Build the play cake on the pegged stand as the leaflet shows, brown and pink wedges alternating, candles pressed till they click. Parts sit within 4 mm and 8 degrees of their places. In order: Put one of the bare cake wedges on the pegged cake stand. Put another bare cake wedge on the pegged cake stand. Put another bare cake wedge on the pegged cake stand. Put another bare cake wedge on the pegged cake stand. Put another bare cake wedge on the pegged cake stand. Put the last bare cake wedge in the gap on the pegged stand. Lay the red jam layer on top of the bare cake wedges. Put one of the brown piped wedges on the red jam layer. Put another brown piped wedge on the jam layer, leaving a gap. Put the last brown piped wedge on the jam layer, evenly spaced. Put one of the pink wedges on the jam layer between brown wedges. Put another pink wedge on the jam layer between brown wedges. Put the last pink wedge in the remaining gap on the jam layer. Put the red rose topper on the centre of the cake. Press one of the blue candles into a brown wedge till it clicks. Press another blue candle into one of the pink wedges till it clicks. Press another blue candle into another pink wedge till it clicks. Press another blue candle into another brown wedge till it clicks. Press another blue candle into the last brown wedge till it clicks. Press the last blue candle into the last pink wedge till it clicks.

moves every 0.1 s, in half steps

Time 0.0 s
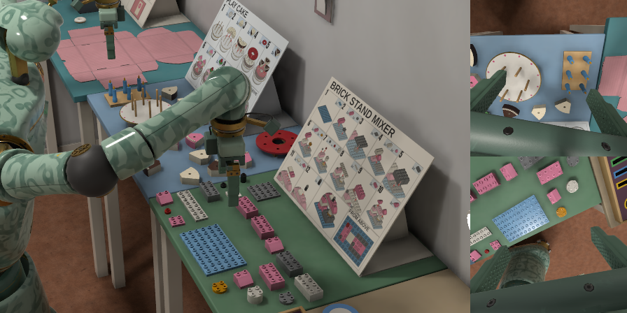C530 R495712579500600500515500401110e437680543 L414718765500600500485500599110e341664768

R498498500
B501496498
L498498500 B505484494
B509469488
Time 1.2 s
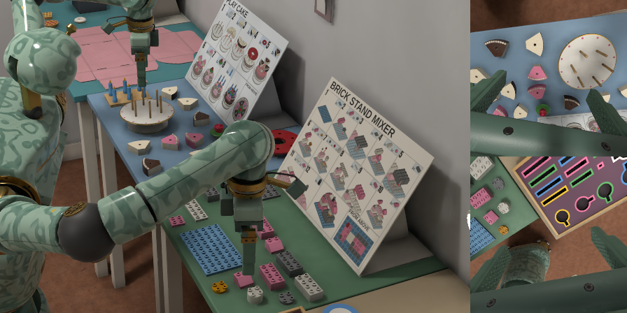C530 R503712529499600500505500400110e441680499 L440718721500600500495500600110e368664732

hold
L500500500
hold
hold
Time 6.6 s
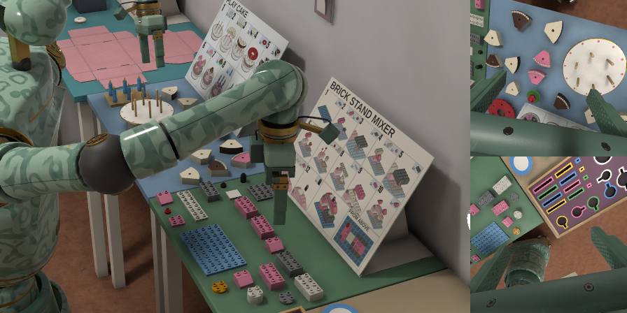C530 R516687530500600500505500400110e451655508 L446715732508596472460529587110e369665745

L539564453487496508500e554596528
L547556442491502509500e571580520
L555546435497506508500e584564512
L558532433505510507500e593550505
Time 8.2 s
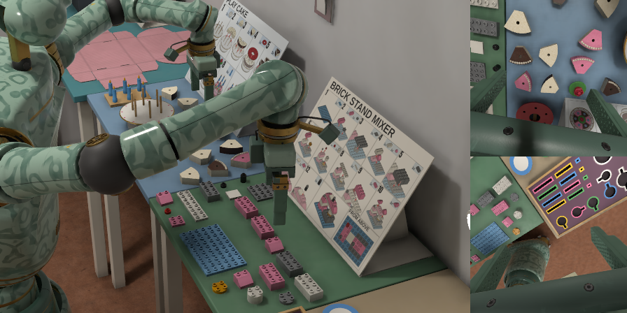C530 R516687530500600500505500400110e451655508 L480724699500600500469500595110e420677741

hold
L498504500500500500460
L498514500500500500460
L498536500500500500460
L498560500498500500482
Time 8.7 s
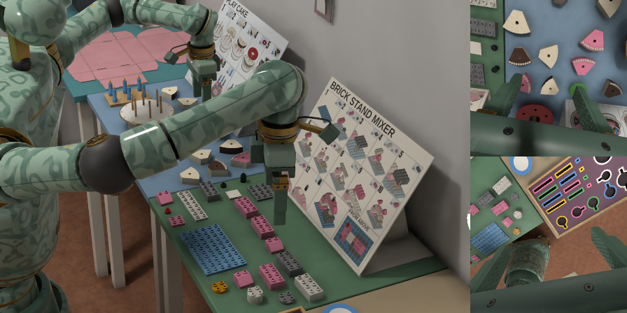C530 R516687530500600500505500400110e451655508 L479728699500600500469500595066e420679741

L498582500
L498592502
L498588500
L498574500
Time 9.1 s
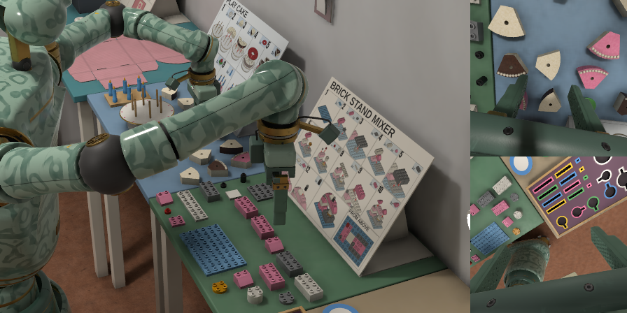C530 R516687530500600500505500400110e451655508 L479746699499600499469500595056e420687741

L498550500
L500526500
L500508500
hold
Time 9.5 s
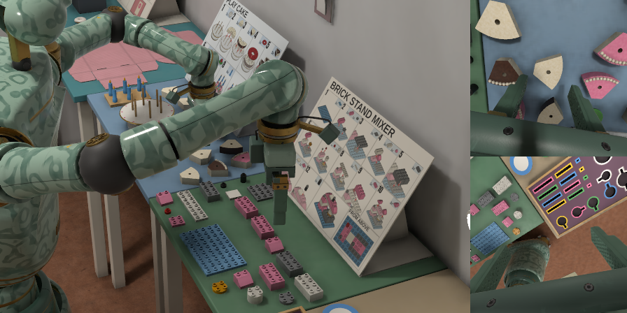C530 R516687530500600500505500400110e451655508 L479753699500600499469501595056e420689741

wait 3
L498498500
hold
hold
L498510498
L498524496
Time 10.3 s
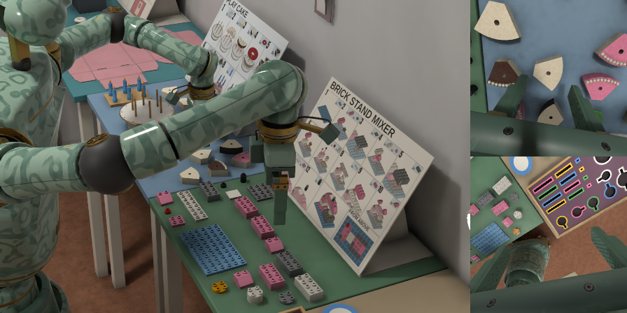C530 R516687530500600500505500400110e451655508 L479755698500600499469501595056e420690741

L498538496502500500500
L498546496
L498548498
L498540500
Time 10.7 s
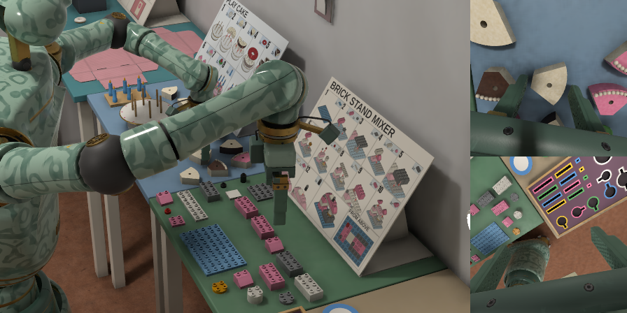C530 R516687530500600500505500400110e451655508 L479765698500600500469500595056e421693740

L498524500
L498510500500500498484
hold
L500498500
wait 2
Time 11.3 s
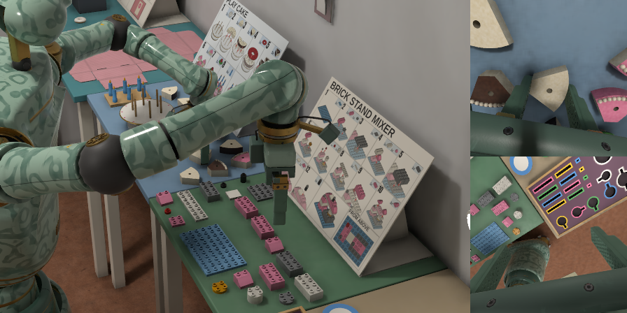C530 R516687530500600500505500400110e451655508 L479767698500600500469500595045e421695740

hold
L498486500
L498472500
L498444500
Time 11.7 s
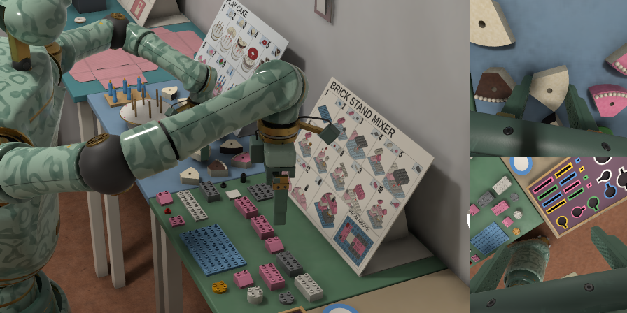C530 R516687530500600500505500400110e451655508 L479763698500600500469500595045e421694741

L495418505
L482400520
L467398540
L448412567
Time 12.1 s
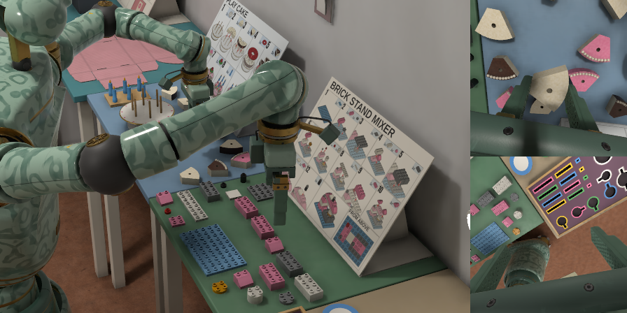C530 R516687530500600500505500400110e451655508 L474743704501600500469501595045e414687744

L432434589
L423462600
L420484602
L420498604
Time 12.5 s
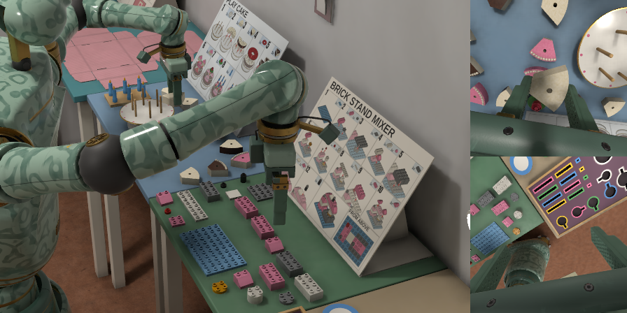C530 R516687530500600500505500400110e451655508 L459736725501600500469500595045e392685749

L420500606500500502500
L418502606e401508496
L420502604e410512489
L429508593e426512487
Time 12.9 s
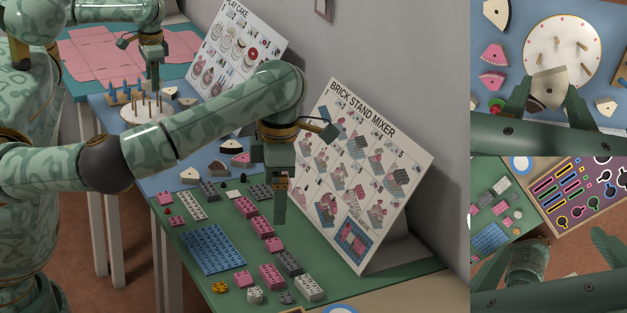C530 R516687530500600500505500400110e451655508 L442736747501600500469500595045e371686748

L439512580500498502500e442508487
L458512553
L477508529
L491504511
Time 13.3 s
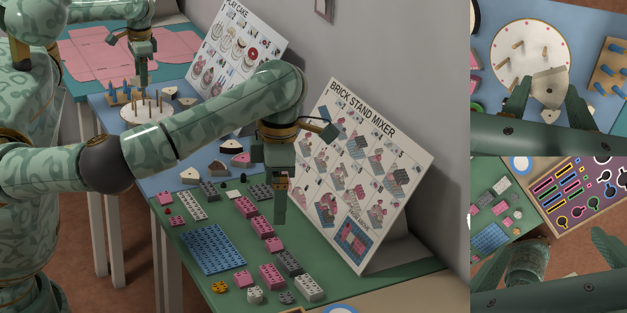C530 R516687530500600500505500400110e451655508 L435738757500600500469500595045e363687746

hold
hold
hold
L500502502
L500504504
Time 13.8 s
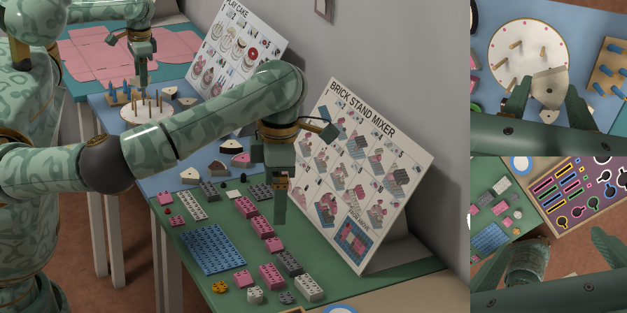C530 R516687530500600500505500400110e451655508 L435739757500600500468500595045e363687746

L501506506
L500508504500502498500
L500510502
L500510500
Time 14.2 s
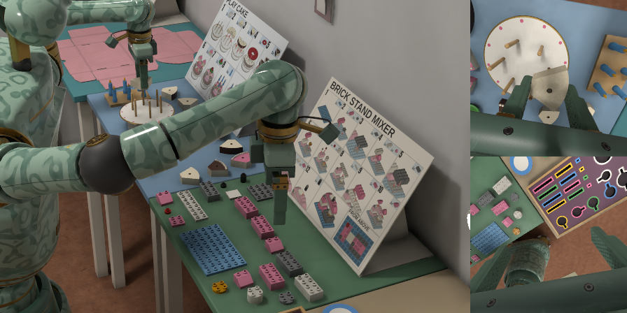C530 R516687530500600500505500400110e451655508 L435741758500600500469500595045e363688746

L500510500
L498510500
L498508500
L498506500
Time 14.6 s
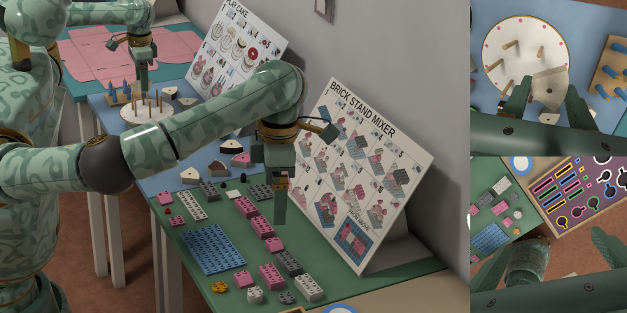C530 R516687530500600500505500400110e451655508 L435743758500600500469500595045e363688746

hold
hold
L498500500
L500510500
L500522500
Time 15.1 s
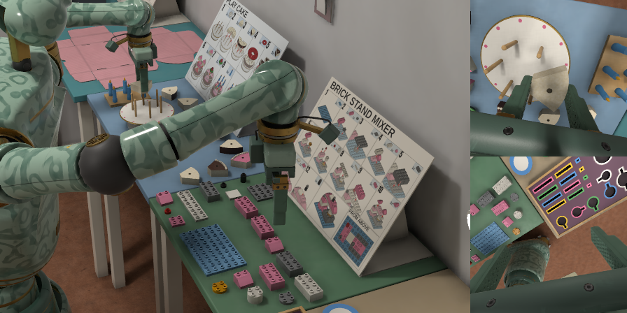C530 R516687530500600500505500400110e451655508 L435744758500600500469500595045e363688746

L500530500
L500534500
L498534500
L498532500500500500500e500510500
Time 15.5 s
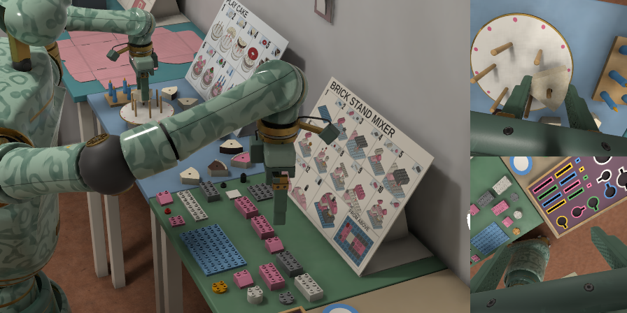C530 R516687530500600500505500400110e451655508 L435751758500600500469500595045e364688746

L500526500
L500518500
hold
L498500500500500500511
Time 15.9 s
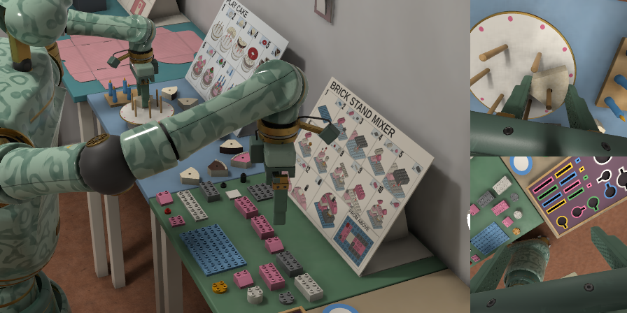C530 R516687530500600500505500400110e451655508 L435755758500600500469500595045e364689747

hold
L500500500
hold
hold
hold
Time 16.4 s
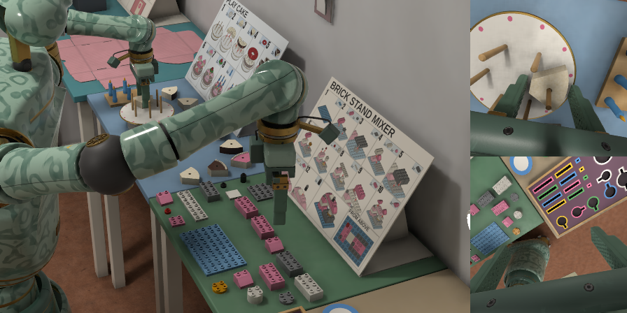C530 R516687530500600500505500400110e451655508 L435755758500600500469500595056e364689747

L498490500
L498478500
L498454500
L500434500
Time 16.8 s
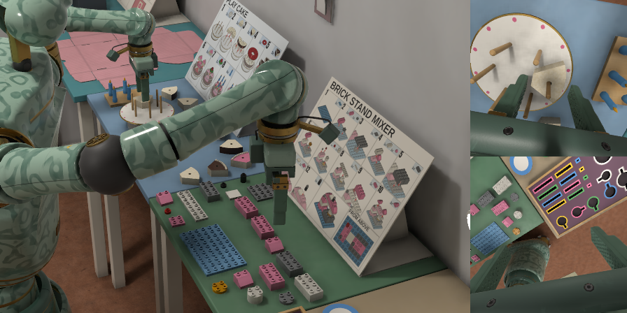C530 R516687530500600500505500400110e451655508 L435750758500600500469500595056e363689746

L500434500
L504448503500502500500e504500502
L522470512500508500500
L543490523500514500500
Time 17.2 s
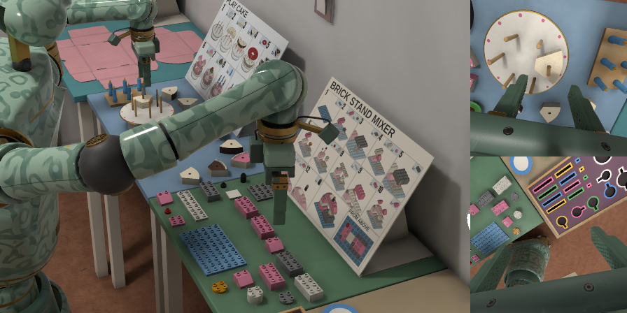C530 R515687530500600500505500400110e451655508 L438739760500600500473500596056e365688747

L567504538500522500500
L587514550500526500500
L597534555502530500500
L593554553502530500500
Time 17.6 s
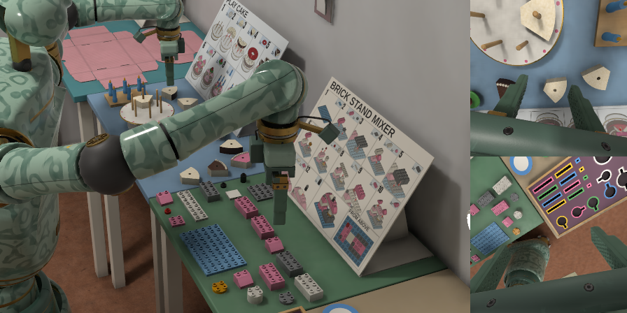C530 R516687530500600500505500400110e451655508 L457745770499600499492501600056e384686750

L571564542502524498500
L548560529504516498500
L524542517
L509524507
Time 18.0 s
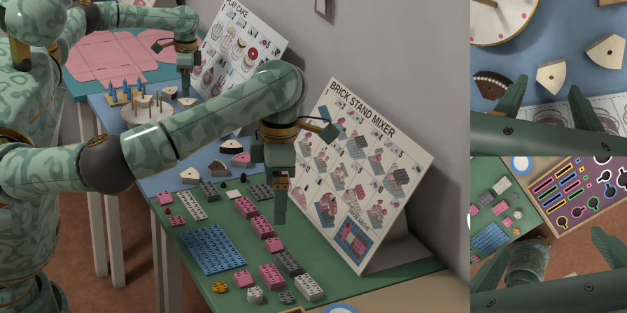C530 R516687530500600500505500400110e451655508 L466756775499600499502501600056e399687748

hold
L498502500
hold
hold
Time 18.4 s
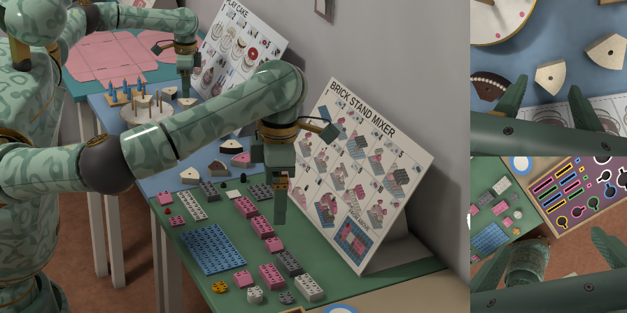C530 R516687530500600500505500400110e451655508 L466757775500600500502500600056e399688748

L500508502
L500518502
L502530502500502500500
L502536504e516502496
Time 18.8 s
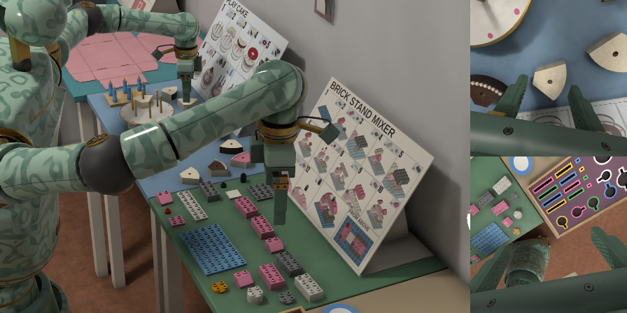C530 R516687530500600500505500400110e451655508 L466760775500600500502500600056e400688748

L500536502
L500528502
L500518500
L500506500500500500484
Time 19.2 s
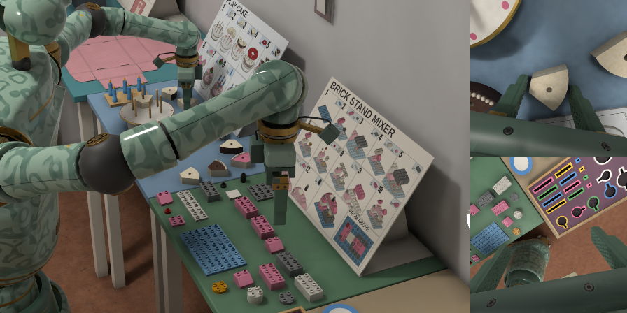C530 R516687530500600500505500400110e451655508 L466767776500600500503500600051e403689747

hold
hold
hold
L500488500
L498472498
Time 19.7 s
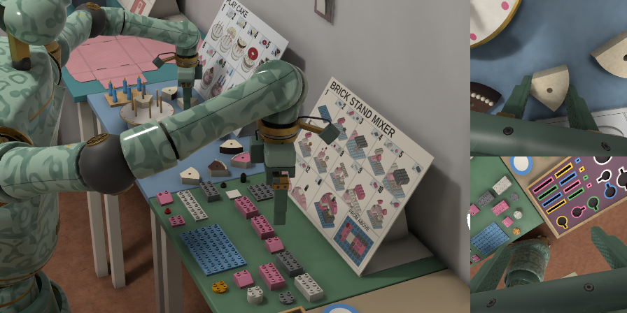C530 R516687530500600500505500400110e451655508 L466767776500600500503500600045e403689748

L498444498
L495418495500504500500
L482402482500518500500
L466402466498534500500
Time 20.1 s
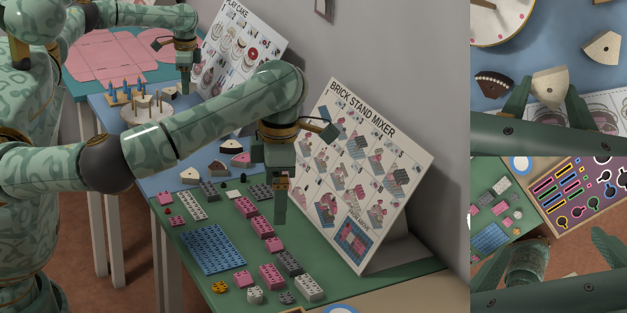C530 R516687530500600500505500400110e451655508 L466753775500600500505500600045e396686749

L443420446498554500500
L429444432498568502500
L427474428498570502500e417510500
L434496435498564502500e431514496
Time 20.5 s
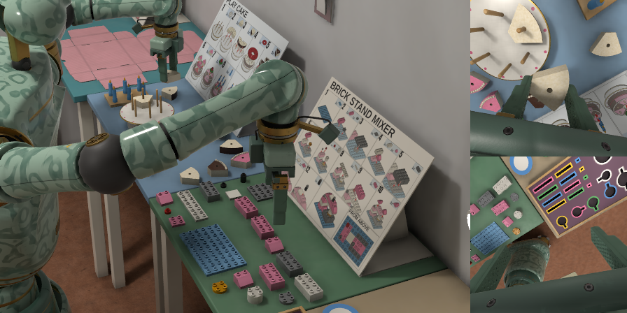C530 R516687530500600500505500400110e451655508 L454738764501600500544499590045e379686749

L454506455498544502500e453512498
L475504475498524502500e477506497
L491502489498510500500
L498502496
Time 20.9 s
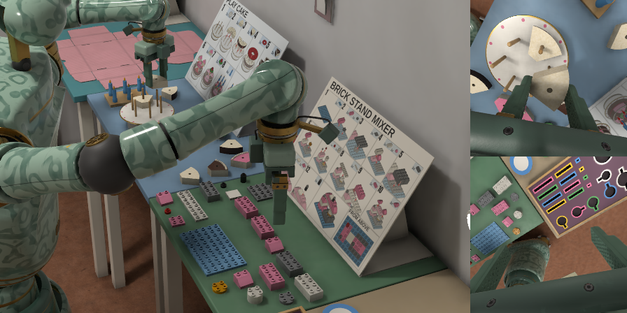C530 R516687530500600500505500400110e451655508 L446739756500600500567500575045e373688749

hold
hold
hold
L498504500
